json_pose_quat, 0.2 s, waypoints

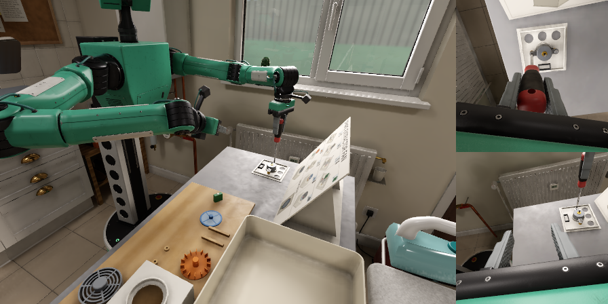R 539 -219 234, 11 88 -46, 99 -12 0, 56. L 734 -9 179, 1 0 -100, -46 -89 0, 33. Base. Camera 810 -886 525, -28 84 -47, 94 33 3
{"right": {"position": [0.539, -0.219, 0.234], "rotation": [0.346, -0.639, -0.565, -0.391], "gripper": 0.056}, "left": {"position": [0.734, -0.009, 0.179], "rotation": [0.000, -0.972, 0.234, -0.005], "gripper": 0.033}, "base": [0.000, 0.000, 0.000]}

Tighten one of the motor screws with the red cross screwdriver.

{"right": {"rotation": [0.346, -0.638, -0.566, -0.391]}, "left": {"position": [0.735, -0.008, 0.176], "rotation": [0.000, -0.890, 0.457, 0.002], "gripper": 0.000}}
